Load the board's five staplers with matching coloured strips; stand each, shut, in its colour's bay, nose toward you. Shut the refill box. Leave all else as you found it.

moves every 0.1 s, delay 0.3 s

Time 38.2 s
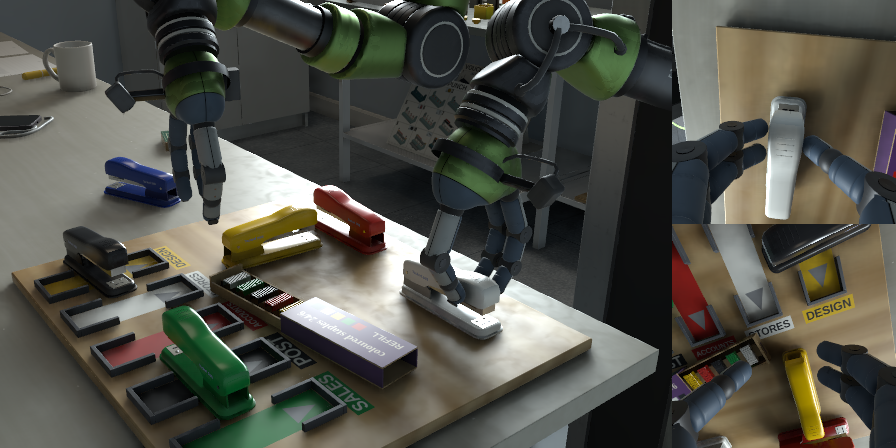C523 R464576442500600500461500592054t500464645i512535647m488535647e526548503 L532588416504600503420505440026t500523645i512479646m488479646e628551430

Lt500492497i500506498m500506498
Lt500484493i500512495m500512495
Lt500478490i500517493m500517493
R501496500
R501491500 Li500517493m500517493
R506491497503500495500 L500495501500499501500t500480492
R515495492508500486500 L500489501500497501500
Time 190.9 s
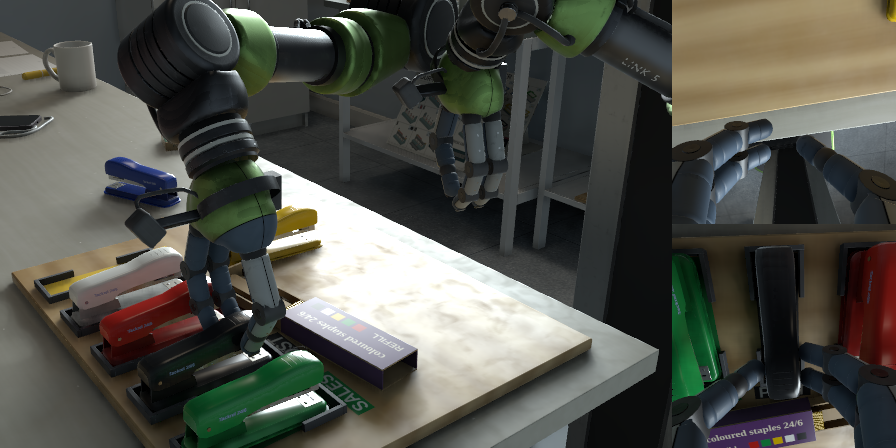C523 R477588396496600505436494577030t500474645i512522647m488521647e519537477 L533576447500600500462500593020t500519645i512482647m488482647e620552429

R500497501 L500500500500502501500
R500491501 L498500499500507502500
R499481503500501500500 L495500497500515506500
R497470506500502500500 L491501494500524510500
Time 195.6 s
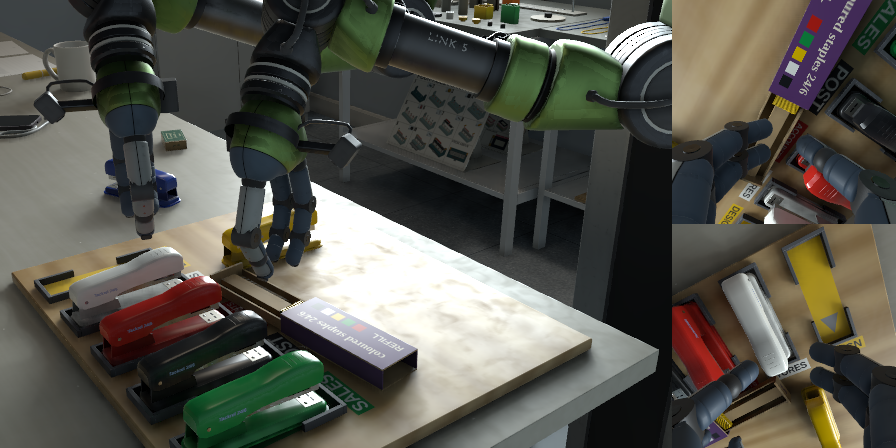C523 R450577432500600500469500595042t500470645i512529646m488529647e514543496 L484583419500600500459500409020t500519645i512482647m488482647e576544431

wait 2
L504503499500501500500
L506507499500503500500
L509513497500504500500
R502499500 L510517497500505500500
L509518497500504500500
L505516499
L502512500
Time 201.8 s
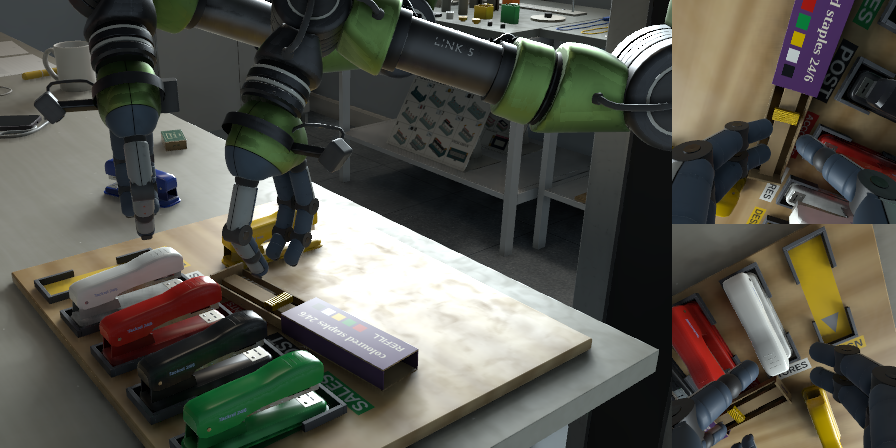C523 R450576432500600500469500595042t500470645i512529646m488529647e514543496 L483584422500600500444499417019t500519646i512482647m488482647e578545432

R550500536499490505500 L515485483
R555501538500489505500 L509491490
R556501539500489505500
R552501536499489504500
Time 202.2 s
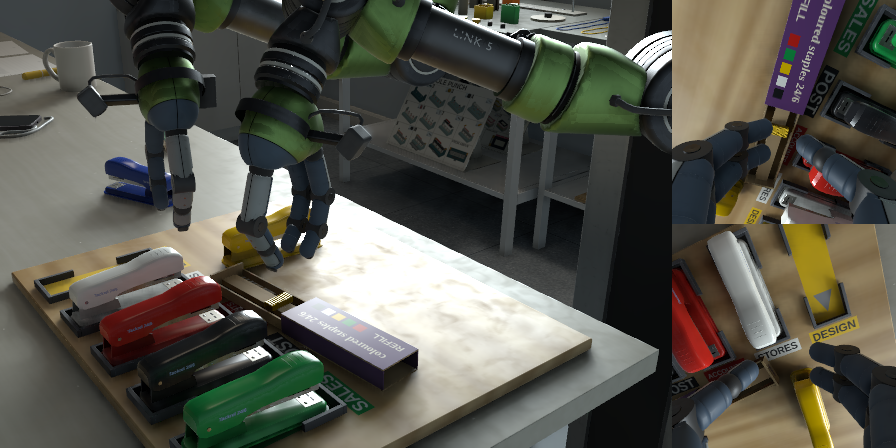C523 R459577439497600499463500593042t500470645i512529646m488529647e523547502 L488578416500600501444501417019t500519646i512482647m488482647e581546430

R546500532499490503500
R535500525499493502500
R525500518500495502500
R515500510
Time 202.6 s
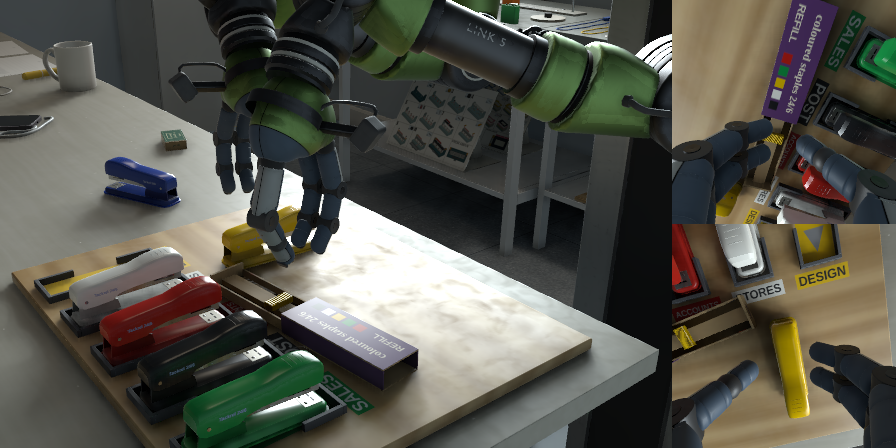C523 R475577450491600498453498588042t500470645i512529646m488529647e541551513 L490576414500600501444501417019t500519646i512482647m488482647e582546429

hold
L501499500
hold
hold
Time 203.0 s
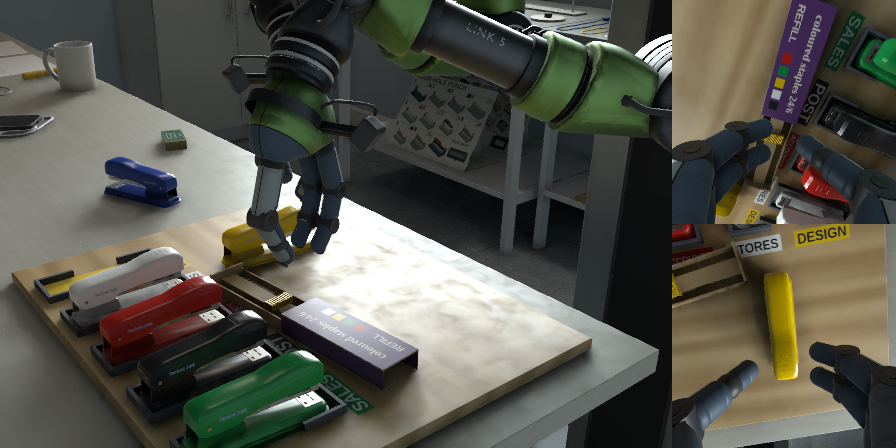C523 R486577459488599496446497584042t500470645i512529646m488529647e551552520 L490576414501600501444501417019t500519646i512482647m488482647e582546429

R500504500502500498500
R500509500505500495500
R500518500507500493500
R500524500507500493500
R501524501505500495500
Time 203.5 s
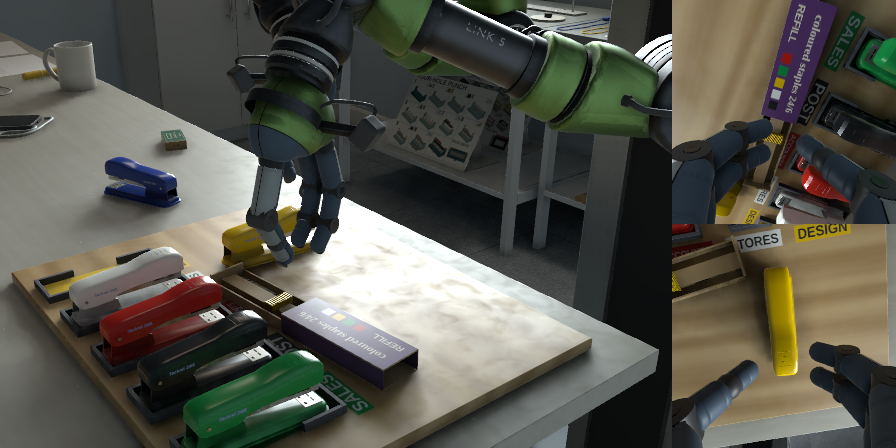C523 R487578459489599496446497584042t500470645i512529646m488529647e551552520 L490576414501600501444501417019t500519646i512482647m488482647e582546429

R501519501
R501511501
hold
R501501500
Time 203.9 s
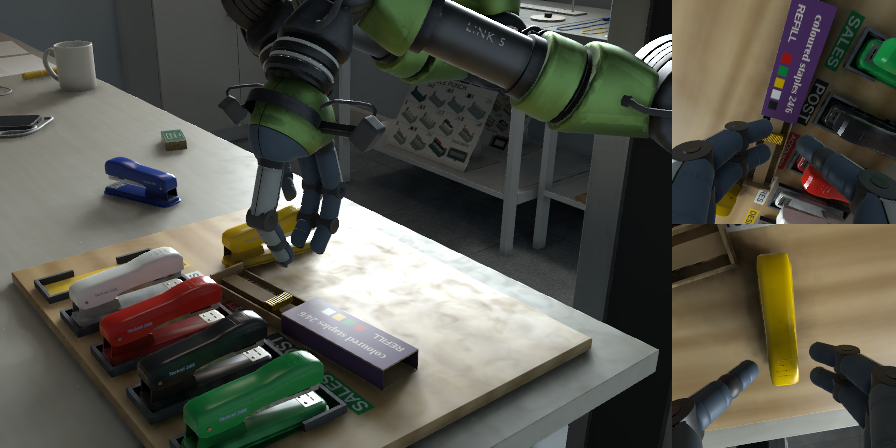C523 R487584459496600503445495584042t500470645i512529646m488529647e548552518 L490576414501600501444501417019t500519646i512482647m488482647e582546429

hold
hold
Rt500504501i500496501m500494500 Lt500508500i500492500m500492500
Lt500516500i500484500m500484500
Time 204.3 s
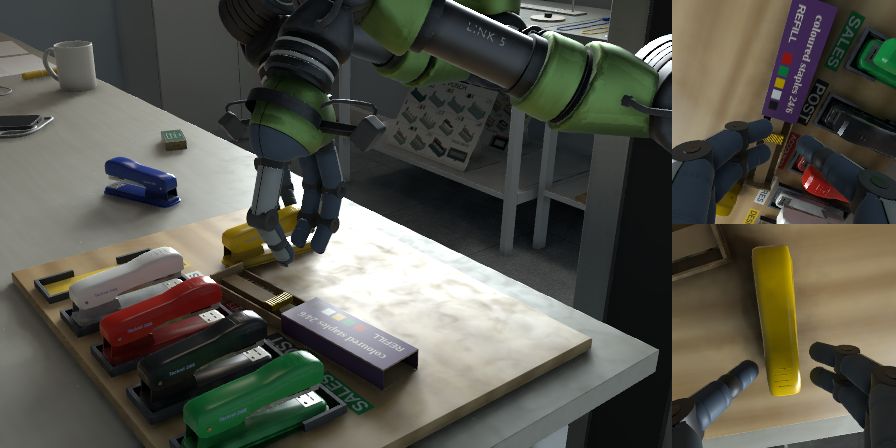C523 R487588459497600505445495583042t500470645i512529646m488529647e548552518 L490576414501600501444501417019t500519646i512482647m488482647e582546429

Rt500504500i500495500 Lt500516500i500484500m500484500
Rt500506500i500494500m500494500
Rt500506500i500494500m500494500
Rt500505500i500494500m500494500
Rt500506500i500494500m500494500 Lm500499500
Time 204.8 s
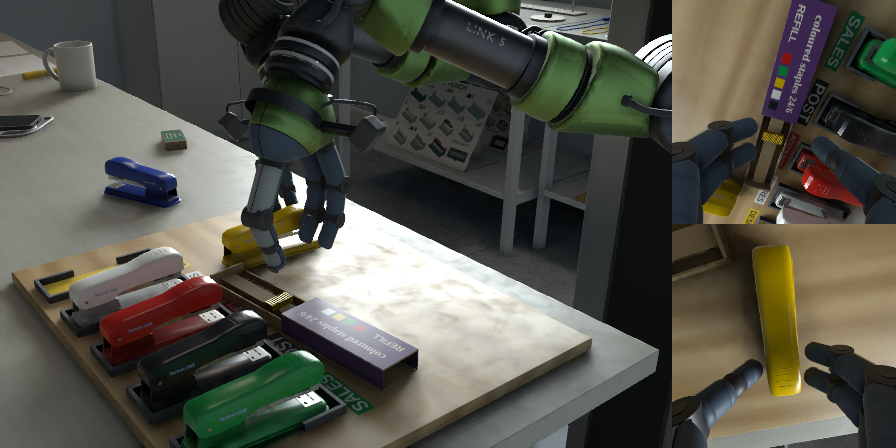C523 R487588459497600505445495583034t500474646i512526647m488524647e548552518 L490576414501600501444501417044t500532646i512470647m488470647e582546429

Rt500501500i500494500m500499500
Rt500504499i500497499m500496499
Rt500513495i500491496m500489496
Rt500521490i500485493m500483493
Rt500523489i500483493m500481492
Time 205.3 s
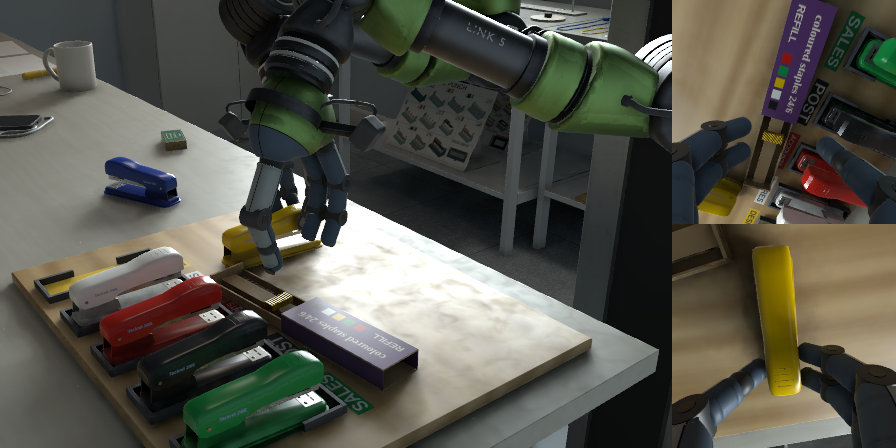C523 R487588459497600505445495583023t500479646i512519647m488519648e548552518 L490576414501600501444501417054t500536646i512465647m488465647e582546429

Ri500483493 L502500500500497500500
Rt500521491 L503500499499493500500
R501496500 L506501498498484501500
R501492500500501500500 L509502498498473501500
R500488497500507500500 L512503498499463503500
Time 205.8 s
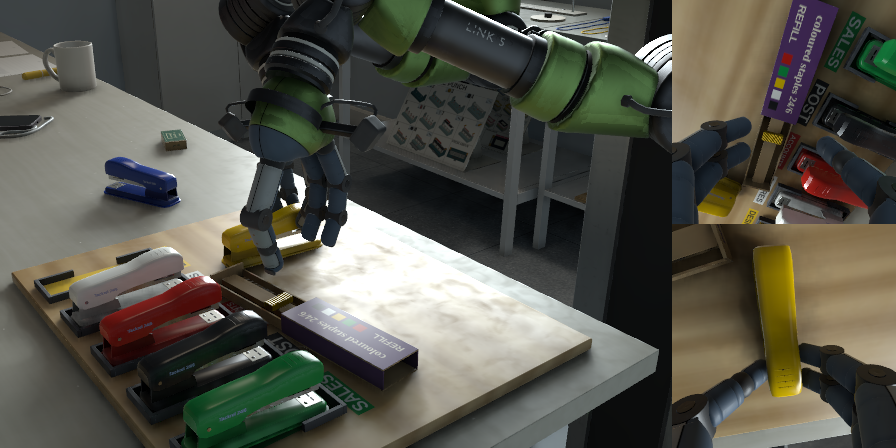C523 R487588459497600505445495583020t500481645i512518646m488518647e548552518 L490576414501600501446501416054t500536646i512465647m488465647e582546429

R498487493500517501500 L514503499501458507500
R497489489499528501500 L514504500504456512500
R496493486499535502500 L514504501507457516500
R496496485499538502500 L513504502512460520500
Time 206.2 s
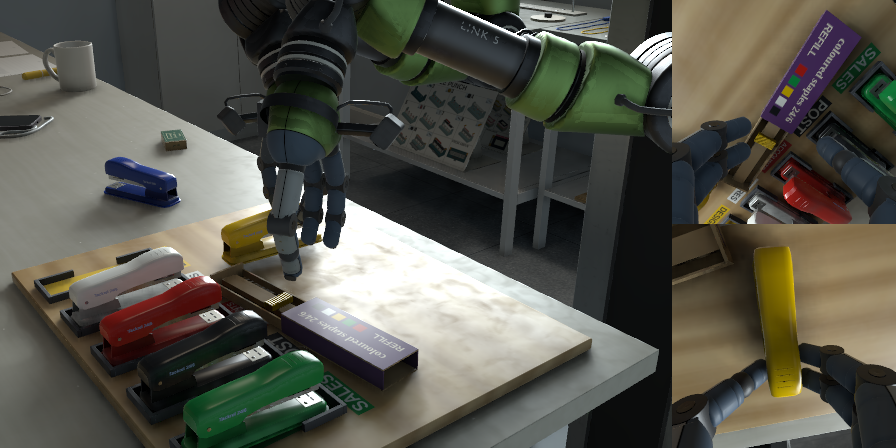C523 R487586459498600505447495585020t500481645i512518646m488518647e548552518 L493577413499600499468499405054t500536646i512465647m488465647e581546430

R496498485499537502500 L512504502515463523500
R497499487499532502500 L511504502520465524500
R498499490500524502500 L510505503524466522500
R499499494500516501500 L509505504529468518500
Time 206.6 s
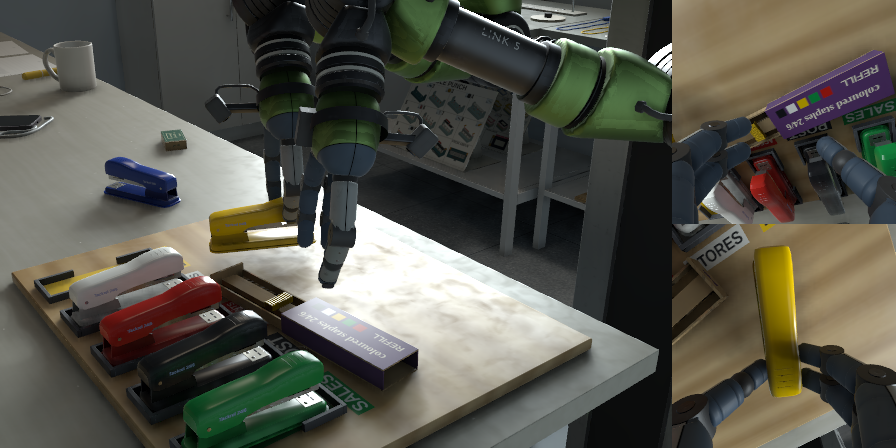C523 R485584455498600505485494599020t500481645i512518646m488518647e549552519 L497579414479598503521508403054t500536646i512465647m488465647e586548430

L508505505534470513500
L507505506537473508500
R501499500500501501500 L507505508540475505500
L506505509541477503500
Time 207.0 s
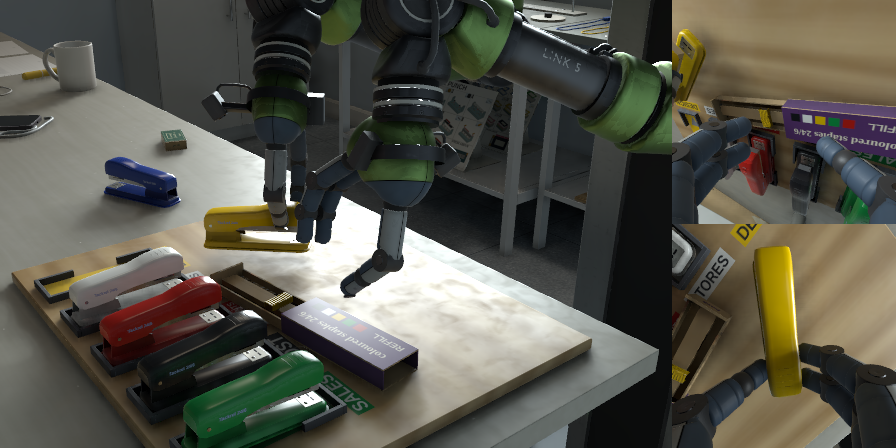C523 R484584451499600506512494599020t500481645i512518646m488518647e550552520 L499580415453587516550541424054t500536646i512465647m488465647e597550428

L506505510542478502500
L504504512542479500500
L503505513542478497500
L502504514541477492500
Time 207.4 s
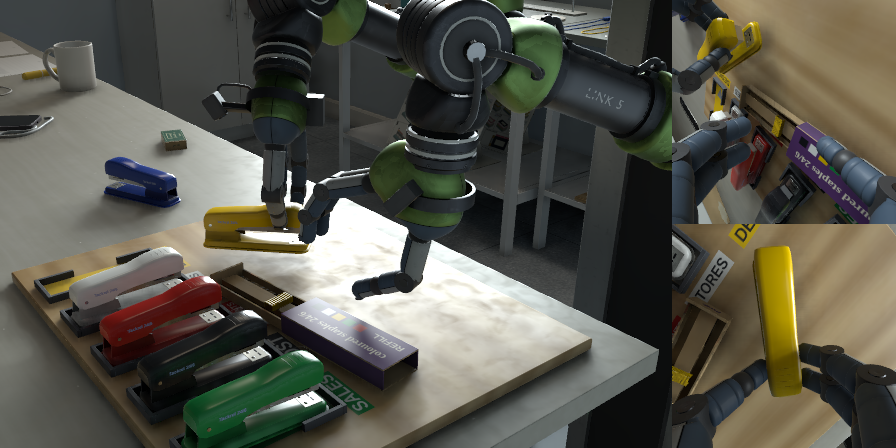C523 R484584451498600506514495599020t500481645i512518646m488518647e550552520 L501582417441573534562568461054t500536646i512465647m488465647e603551427

L501504514539476488500
L500503515536475484500
L500503516533474480500
L499503518530472478500
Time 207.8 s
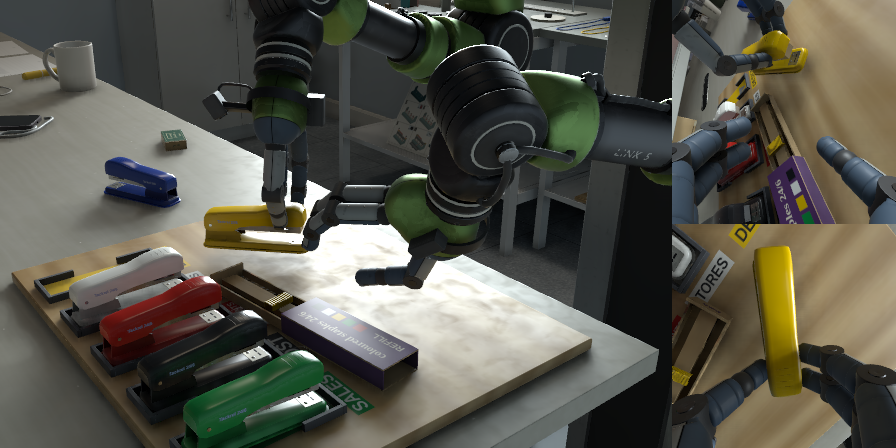C523 R484584451498600506514495599020t500481645i512518646m488518647e550552520 L501583422432555548567573513054t500536646i512465647m488465647e606551426

L499503519526469477500
L499503521523465478500
L498503523519462481500
L497504525515459485500
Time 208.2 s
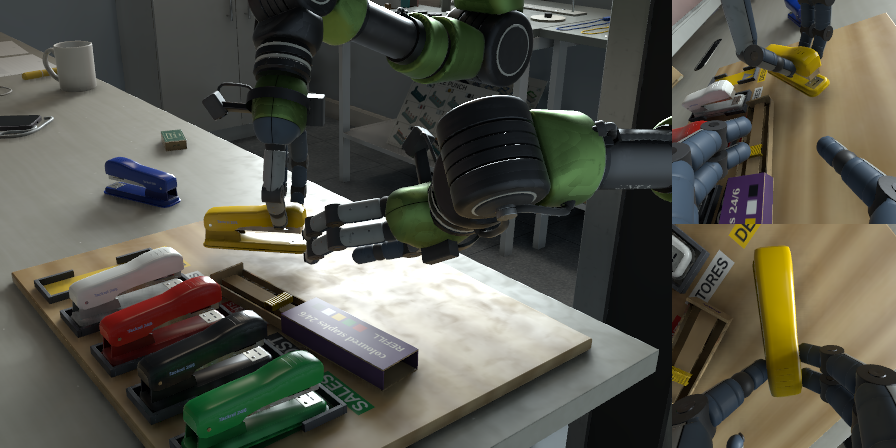C523 R484584451498600506514495599020t500481645i512518646m488518647e550552520 L500585427427551546567540562054t500536646i512465647m488465647e607552426

L496504526511458490500
L496503524507463494500
L497501519504471498500
L498500513502481500500
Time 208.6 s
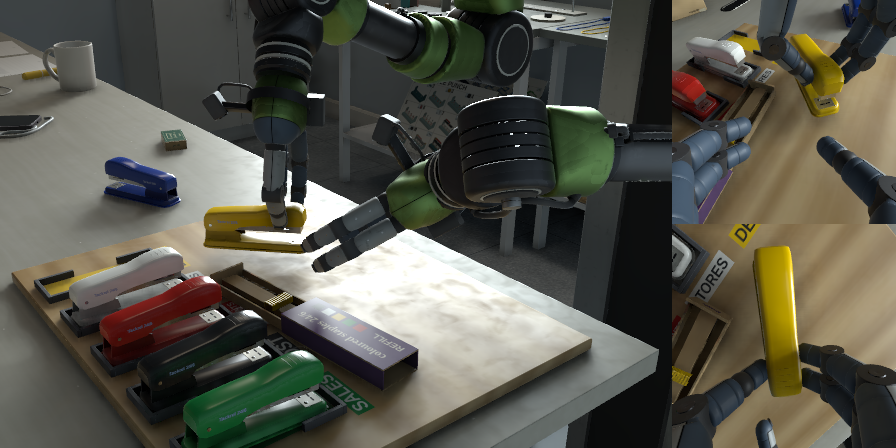C523 R484584451498600506514495599020t500481645i512518646m488518647e550552520 L499586435423560524538512592054t500536646i512465647m488465647e616552430

L499499507501490501500
hold
hold
hold
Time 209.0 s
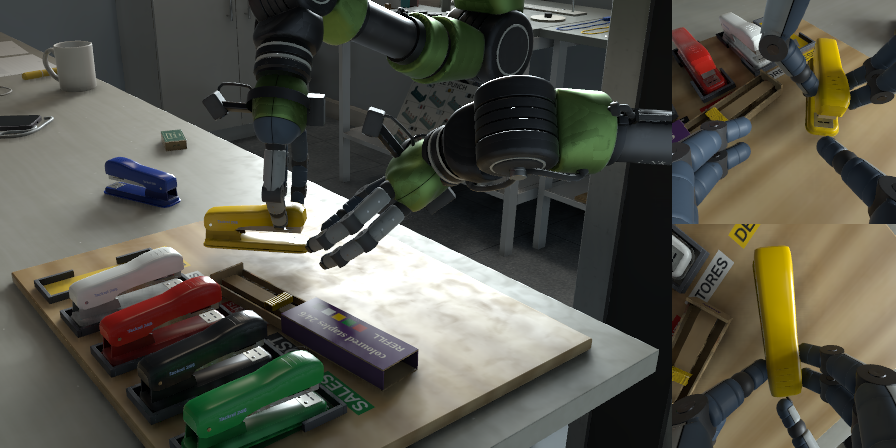C523 R484584451498600506514495599020t500481645i512518646m488518647e550552520 L498587440421562502507506600054t500536646i512465647m488465647e625551431

hold
R500502501500500502500
R500505501501500503500
R500508501
R501509500
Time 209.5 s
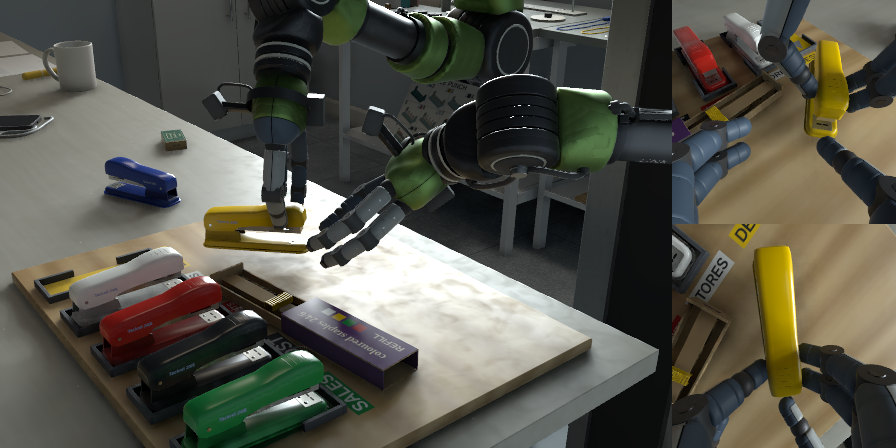C523 R484584451498600506514495599020t500481645i512518646m488518647e550552520 L497587440421561501506506600054t500536646i512465647m488465647e626551431

R501508500
R501507500
hold
hold
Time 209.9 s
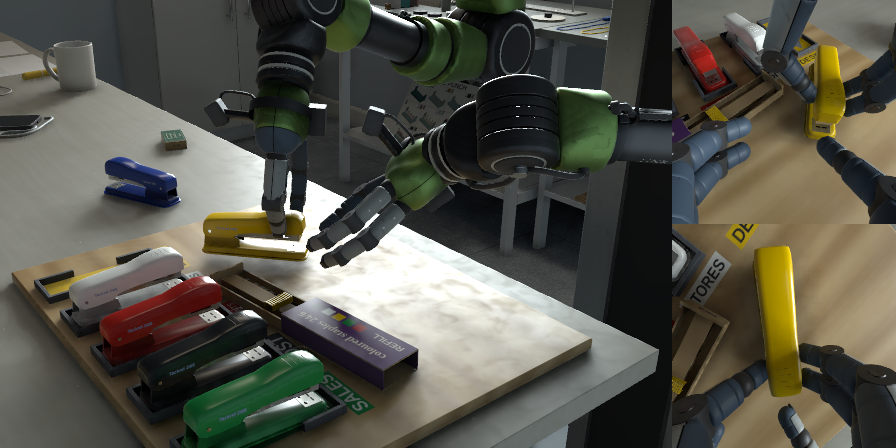C523 R484586451496600507514494599020t500481645i512518646m488518647e551552521 L497587440421561501506506600054t500536646i512465647m488465647e626551431

hold
Rt500515495i500486495m500485495 L498503501
R501500500t500505499i500495499m500495499 L494506501
Rt500499500i500501500m500501500 L489511502
R501500500500499500500t500498500i500502500m500502500 L486513502
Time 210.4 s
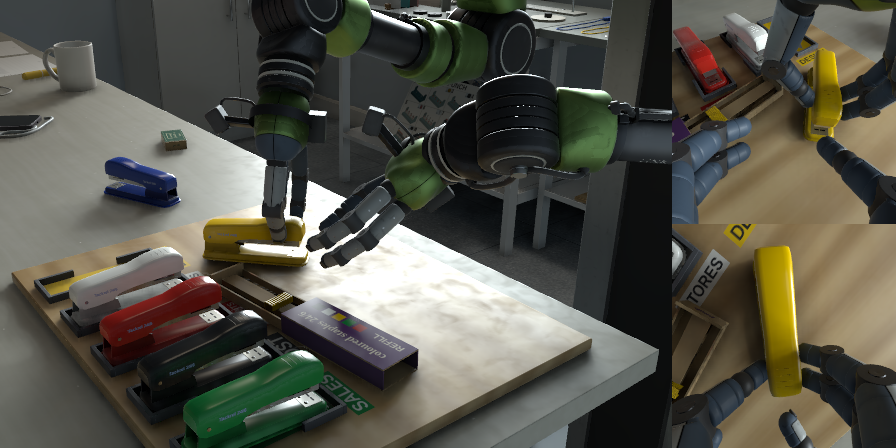C523 R484588451496600507514494599020t500481645i512518646m488518647e551552521 L497587440421561501506506600054t500536646i512465647m488465647e626551431

R501500500500495499500t500497500i500503500m500503500 L488514503
R502500500500491499500t500497500i500504500m500504500 L490511502
R503500499501485497500t500490500i500509500m500510500 L493509502
R504500499501481497500t500493500 L495506501
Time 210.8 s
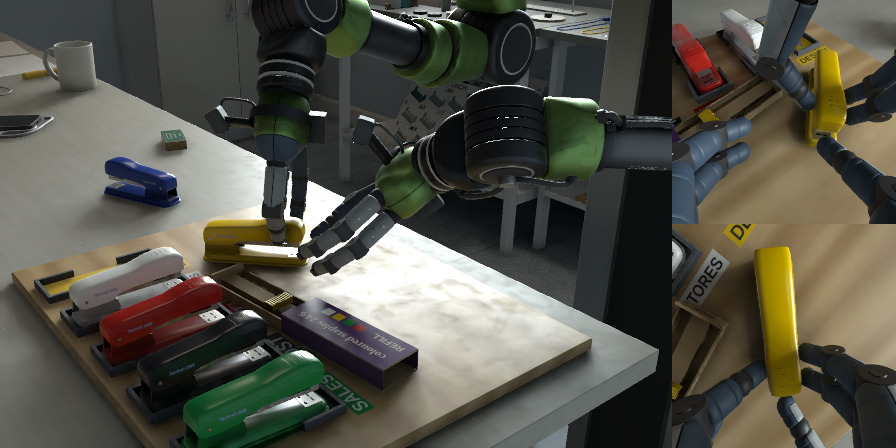C523 R484588451496600507514494599024t500479645i512520647m488519647e551552521 L494590441421561501506506600054t500536646i512465647m488465647e623551430

R503500499501480496500
R503500499500484497500 L499503500499499500500t500502500
R501500499500490498500t500499500
R501500500500495499500
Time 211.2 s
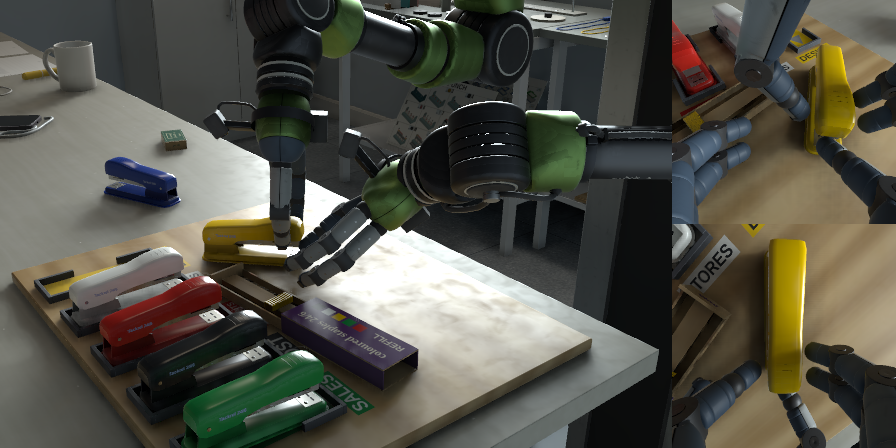C523 R485588451497600507502493600036t500473645i512525647m488525647e550552519 L491593441421561501506506600053t500536646i512465647m488465647e620552430

Lt500502500
hold
Lt500503501
hold
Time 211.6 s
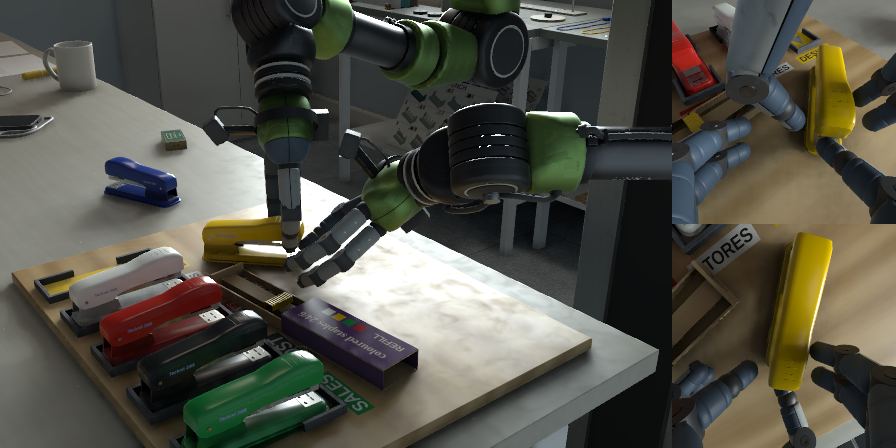C523 R485588451499600507485493599043t500470645i512529647m488530647e548552518 L491593441421561501506506600053t500535645i512465647m488465647e620552430

hold
hold
R499500501 Lt500503501
hold
Lt500504501
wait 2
Rt500512500i500512500m500488501
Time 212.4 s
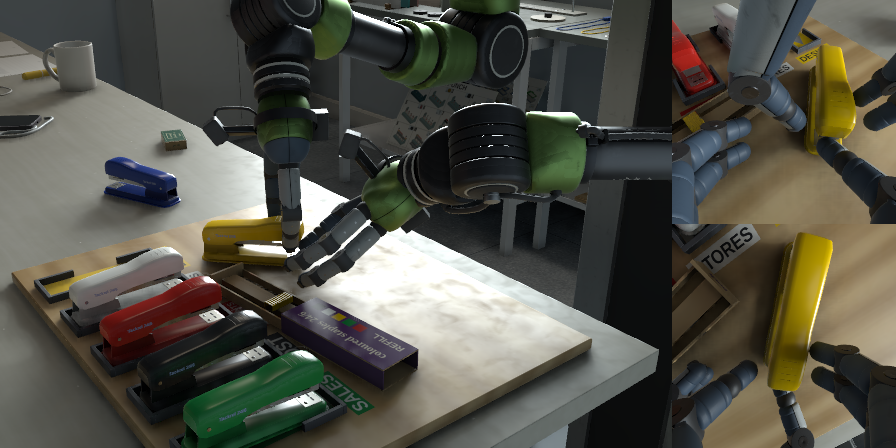C523 R485588451499600507484493598043t500469645i512529647m488530647e547552518 L491593441421561501506506600054t500536645i512465647m488465647e620552430

hold
Rm500487500 Lt500504501
Rm500489499
Rt500503500
Rt500505499m500488497 Lt500504501
Rt500506499m500487497
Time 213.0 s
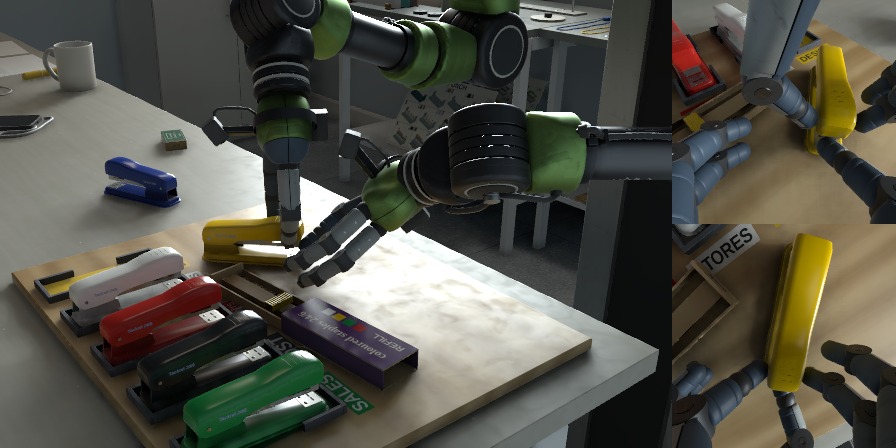C523 R485588451499600507484493598033t500479646i512540647m488519648e547552518 L491593441421561501506506600054t500536645i512465647m488465647e620552430

Rt500507498 Lt500505501
Rt500509497
hold
Rt500510496
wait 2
R499496501
R498491501500500499500 Lt500505500
R495483501500500498500
R492476501499500498500
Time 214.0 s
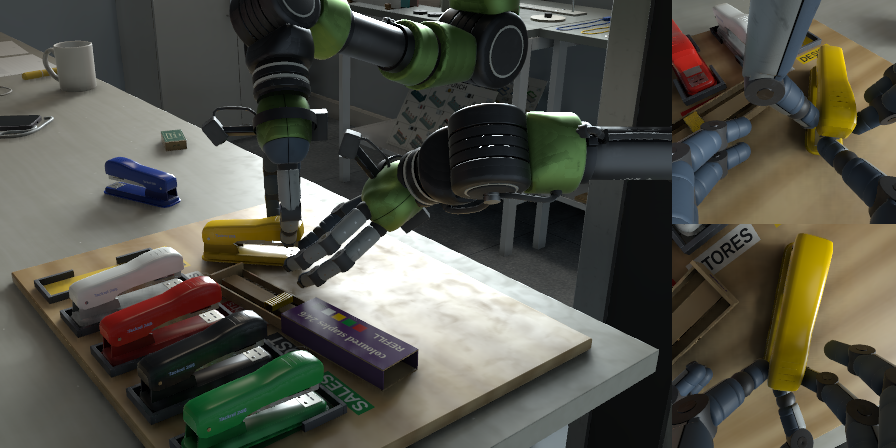C523 R485588451499600507484493598031t500481645i512541647m488517649e547552518 L491593441421561501505506600054t500536646i512465647m488465647e620552430

R487471502499500497500 L501503501499500499500
R483469503499500497500
R477470503499500496500
R472472504500500496500 Lt500503501
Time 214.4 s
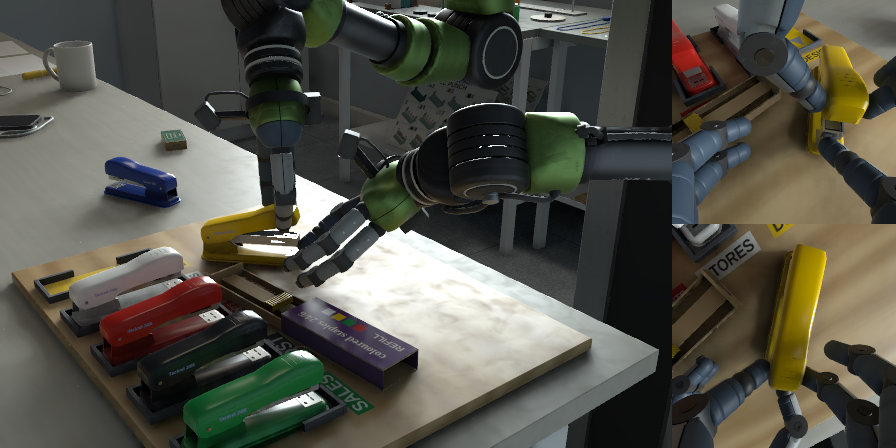C523 R483583451501600507484493598031t500481645i512541647m488517649e545552516 L491593441421561501505506600055t500537645i512465647m488465647e620552430

R468476505500500496500
R466480505500500496500
R463486505499500496500
R462491506499500496500
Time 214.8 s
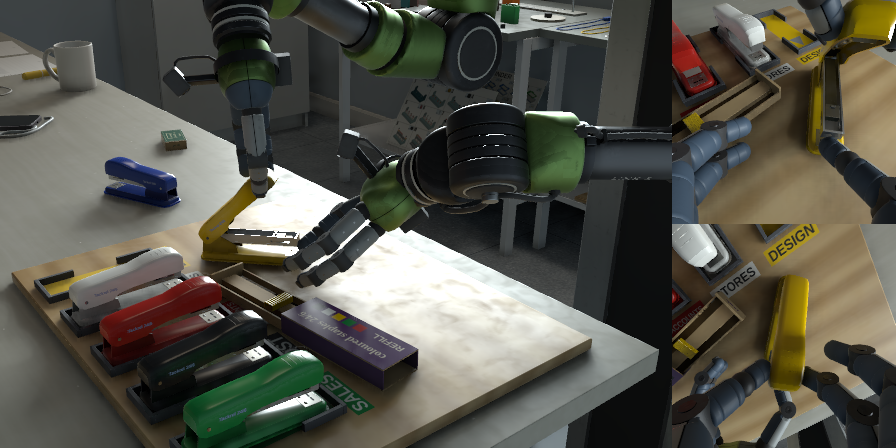C523 R476573452505600506484495599030t500482645i512541647m488518650e537551511 L491593441421561501505506600055t500538645i512465647m488465647e620552430

R461496506499500497500 Lt500502500
R461501506500500497500
R462507506500500497500
R464511505500500496500
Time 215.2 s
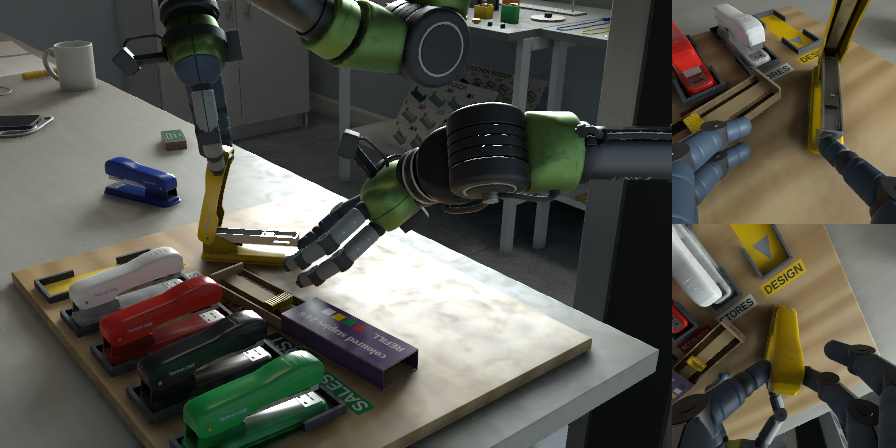C523 R465568454510599505484496599030t500482644i512541647m488518650e526548506 L491593441421561501505506600055t500537646i512465647m488465647e620552430

R470513504499500497500
R478512503499500498500
R488507502
R495503501 Lt500502501
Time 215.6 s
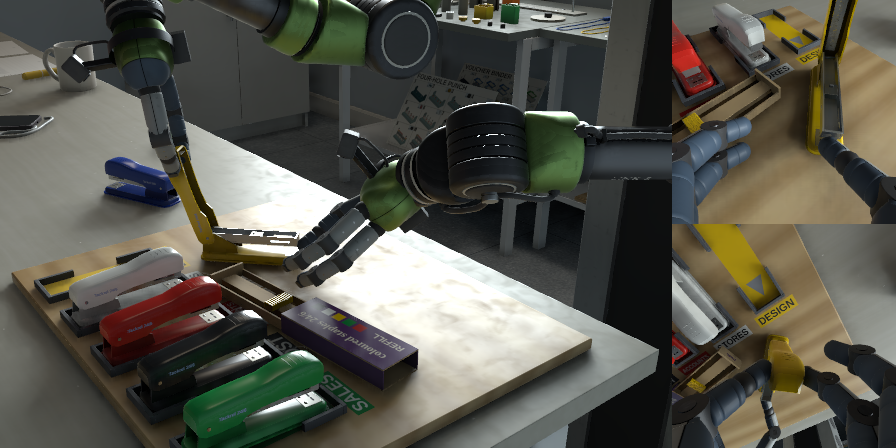C523 R452570455515599505483497599030t500483644i512541647m488518650e516545503 L491593441421561501505506600055t500537645i512465647m488465647e620552430

hold
Lt500501501
R500500500 Lt500501500
hold
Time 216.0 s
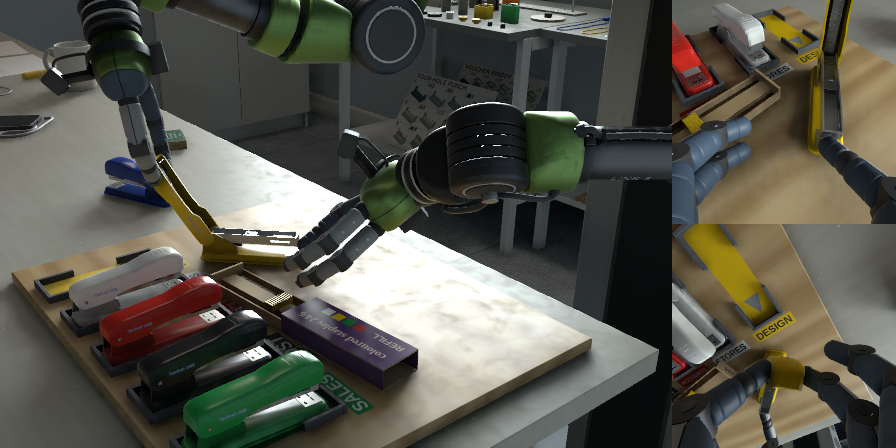C523 R448573456516599505483498599030t500483644i512541647m488518650e512543503 L491593441421561501505506600055t500537646i512465647m488465647e620552430

L503501500t500492500i500509500m500509500
L507496499t500488500i500512500m500512500
L511489496499496496500t500488500i500513500m500512500
L514479491500490490500t500487500i500513500m500512500
L510476487502483482500t500487500i500513500m500512500
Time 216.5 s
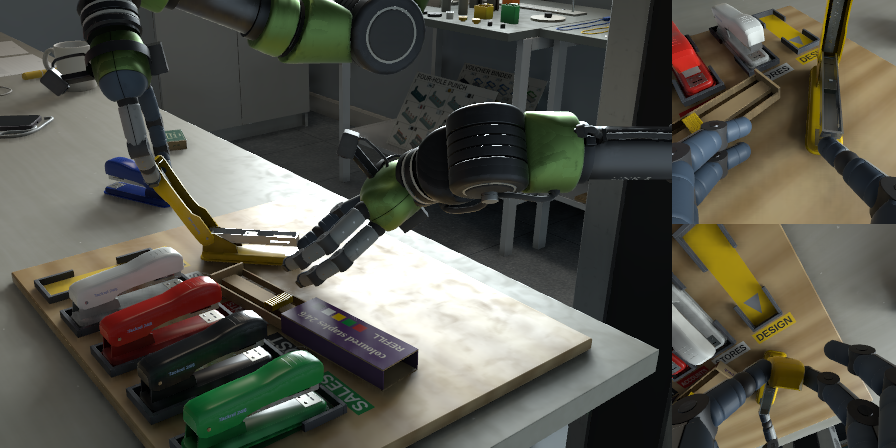C523 R448573456516599505483498599030t500483644i512541647m488518650e512543503 L491593441421561501505506600055t500537646i512465647m488465647e620552430

L502481484504476475500t500487500i500511500m500512500
L493487481506471471500t500494500m500506500
L487491480509469470500t500498499i500502499m500501499
L486492479512468470500t500494498i500505498m500505498
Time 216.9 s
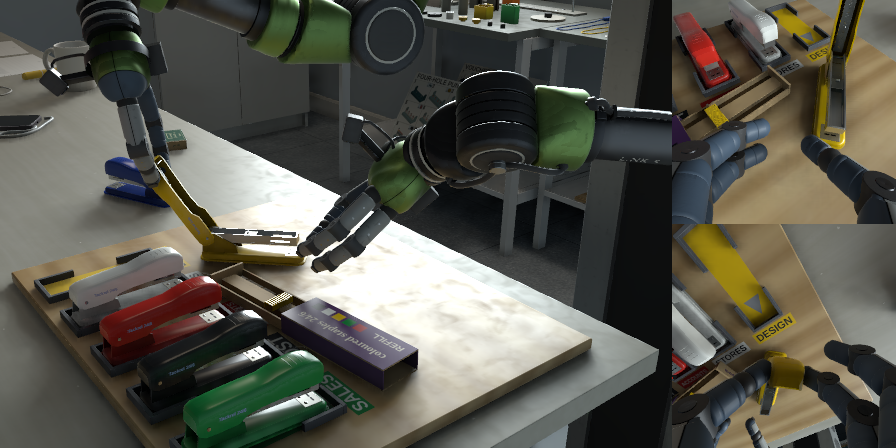C523 R447573456516599505483498599030t500483644i512541647m488518650e512543503 L494589440425566496500506600026t500523646i512480647m488479647e622552430

L486492478514468470500t500499500i500501500m500501500
L487492478516469472500t500495498i500504499m500504499
L488493479518470475500t500492497i500507498m500506498
L490494482517474480500t500500501i500499500m500500501
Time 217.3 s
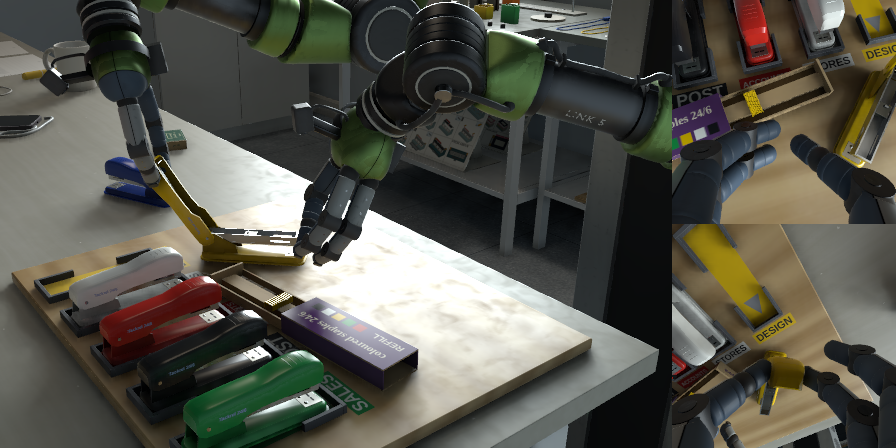C523 R447573456516599505483498599030t500483644i512541647m488518650e512543503 L492586432458589483466502594008t500513645i512489646m488487646e606552429

L493496486513480485500t500503502
L496497491508488490500
L499498495504494495500m500499500
hold
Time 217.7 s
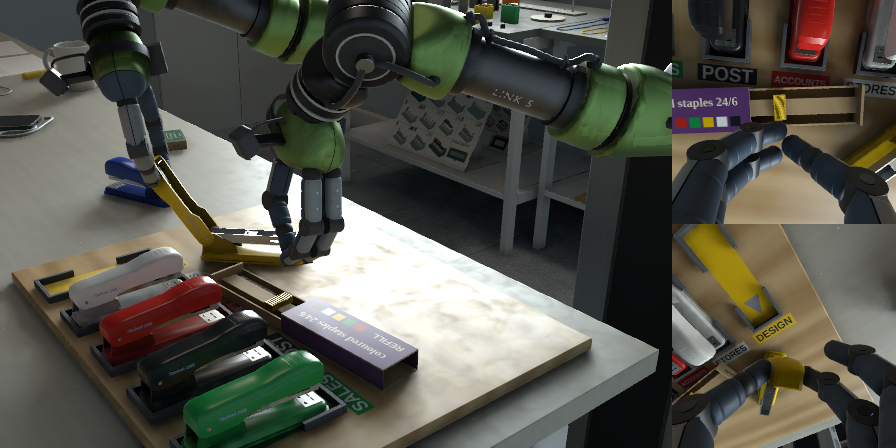C523 R447573456516599505483498599030t500483644i512541647m488518650e512543503 L488584425491599493436500577000t500507643i512494645m488492645e588548426

hold
hold
L499503499
L497508497
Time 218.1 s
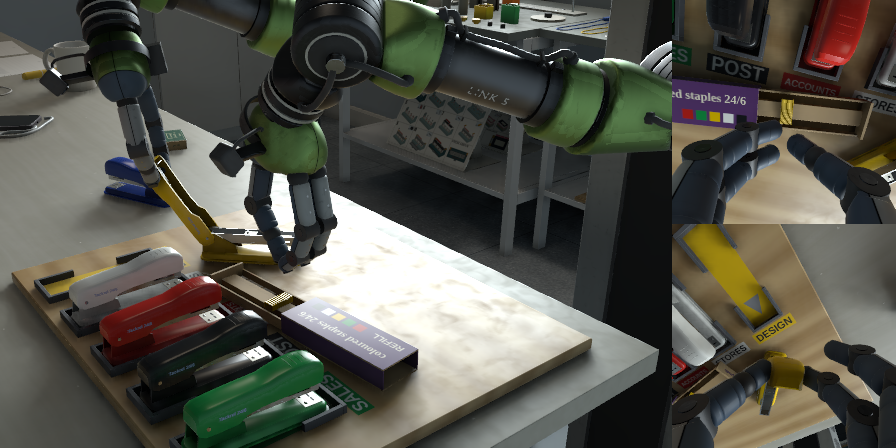C523 R447573456516599505483498599030t500483644i512541647m488518650e512543503 L487583423500600500428501570004t500511646i512490646m488490647e583547425

L495514495501500500500
L494517493
L495517494
L498515497
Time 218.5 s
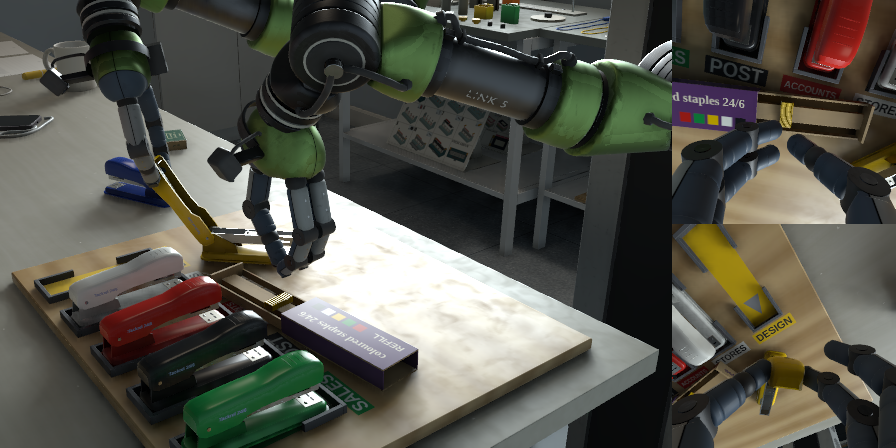C523 R447573456516599505483498599030t500483644i512541647m488518650e512543503 L487585423500600500428501570004t500511646i512490646m488490646e583546424

L500512499
L501509500
hold
hold
